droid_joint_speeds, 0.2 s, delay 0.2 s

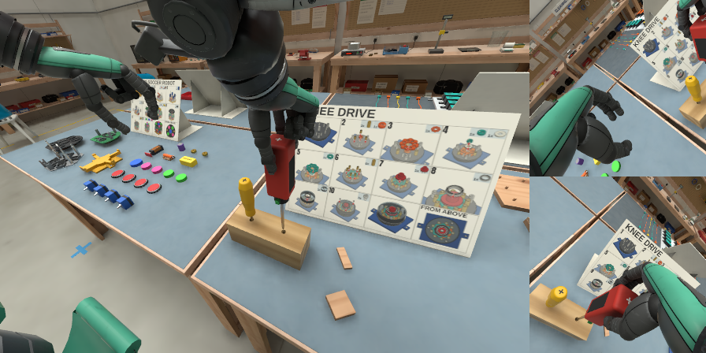R joints 133 -2 -87 93 84 -95 95, 412 157 1069, 1 -2 -100, 100 -2 1, 36, tips 15 20 125, 23 70 125, 5 71 126, -10 43 56, -22 42 51. L joints 108 112 -58 115 115 -78 -10, 373 433 1120, 17 -6 -98, -92 34 -18, 40, tips 15 -19 125, 23 -75 126, 6 -74 125, -10 -41 66, -21 -39 60. Torso joints 183. Base. Head 27 28. Camera 171 42 1239, 67 41 -62, 45 -89 -9

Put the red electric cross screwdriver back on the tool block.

[-0.04, 0.00, -0.04, 0.05, -0.04, 0.03, 0.05, 0.79, 0.000, 0.000, 0.000, 0.000, 0.000, 0.000, 0.000, 0.000, 0.000, 0.000, 0.000, 0.000, 0.000, 0.000, 0.000, 0.00, 0.00, 0.00, 0.00, 0.00, 0.00, 0.00, 0.58, 0.000, 0.000, 0.000, 0.000, 0.000, 0.000, 0.000, 0.000, 0.000, 0.000, 0.000, 0.000, 0.000, 0.000, 0.000, 0.000, 0.000, 0.000, 0.00, 0.00, 0.00]
